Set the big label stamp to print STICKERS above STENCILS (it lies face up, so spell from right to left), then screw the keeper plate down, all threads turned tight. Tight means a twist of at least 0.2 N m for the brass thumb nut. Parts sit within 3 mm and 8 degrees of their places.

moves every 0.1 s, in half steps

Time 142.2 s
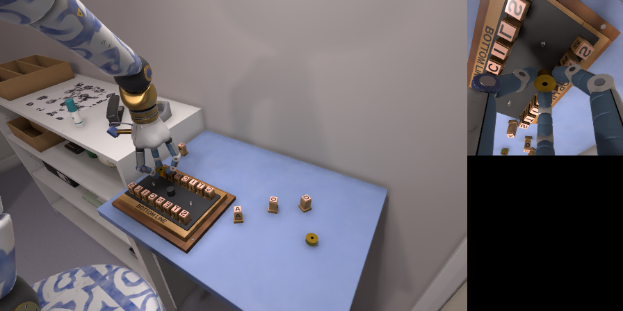C537 R445605381501600500558500582021t500481646i516509646m484509646e432492318

R459506501e477502501
R483510502
R496508501
R500504500
hold
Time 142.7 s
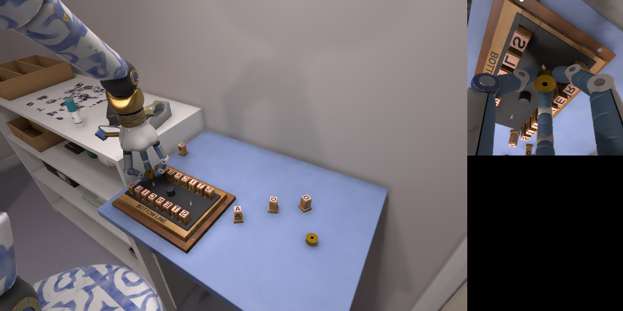C537 R439607382500600500558500582021t500481646i516509646m484509646e429493319

hold
hold
R502504499
R502508499
R500510500
R500510500
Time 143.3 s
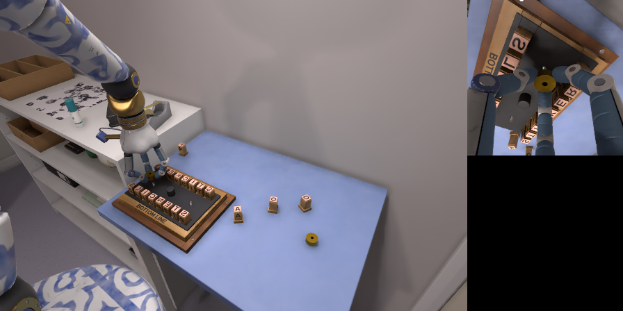C537 R439608382500600500557500582021t500481646i516509646m484509646e429494320

R502510499
R502510499
R500510500
R500510500
R500512500
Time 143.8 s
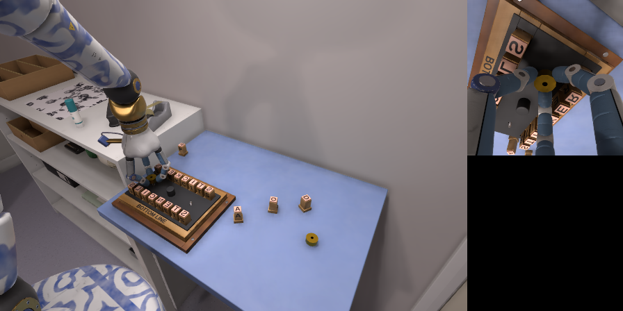C537 R439611382500600500557500582021t500481646i516509646m484509646e429495322

R500512500
R500508500
hold
Rt500508497i492495496m508494496
Rt500509496i490494495m509493495
Rt500510496i489493494m511493494
R500500500500502500500t500505498i494496497m506497497
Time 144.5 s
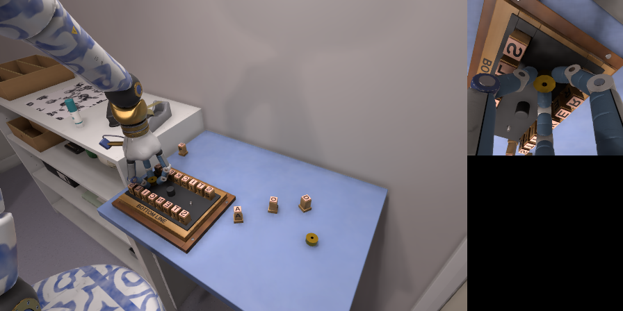C537 R439613382500600500558500582020t500481646i515509646m484508645e429495323

Rt500499500i501500500m500501500
Ri501501500m499501500
Rt500498500i501501500m499501500
Rt500498500i501501500m498501500
Ri501501500
R500498500
R500494500i502501500
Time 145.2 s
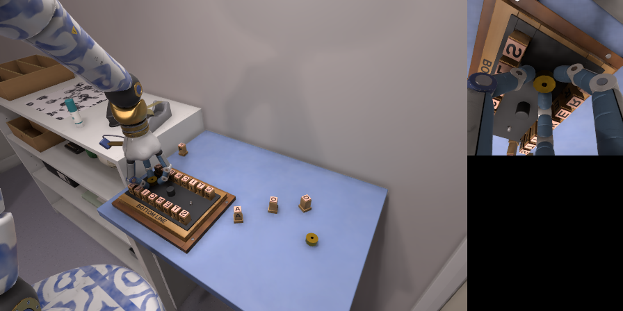C537 R439613382500600500558500581026t500478646i518510646m481511646e429495323

R500484500
R500474500t500499500m499501500
R500476500i501501501m499501501
R500488500i501501501
hold
